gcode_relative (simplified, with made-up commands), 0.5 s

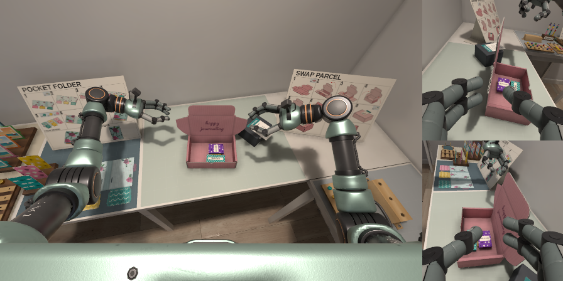R 525 -148 1068, 22 86 -47, 96 -12 24, 25, tips 0 -22 146, 12 21 147, -12 21 147. L 606 181 1015, 8 -92 -39, -99 -13 11, 25, tips 0 21 145, 12 -20 146, -12 -20 146. Base. Head 0 56. Camera 125 0 1545, 56 0 -83, 0 -100 0

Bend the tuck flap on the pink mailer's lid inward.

T1 G91 G1 X39.0 Y5.6 Z-3.9 A0.0 B0.0 C0.0 S25.7
T2 G91 G1 X1.2 Y-15.3 Z-5.7 A0.0 B0.0 C0.0 S25.2
